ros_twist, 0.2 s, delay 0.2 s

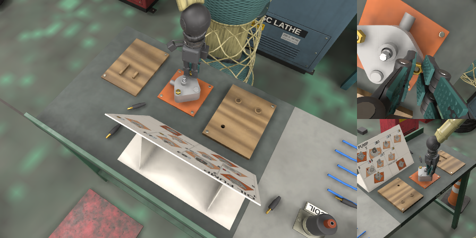R 622 -64 82, 0 0 -100, -100 5 0, 13. Camera 1184 45 824, -43 -12 -89, -27 96 0

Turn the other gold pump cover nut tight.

twist: {linear: {x: 0.000, y: 0.000, z: 0.000}, angular: {x: 0.00, y: 0.00, z: 0.00}}
gripper: {position: 0.000}
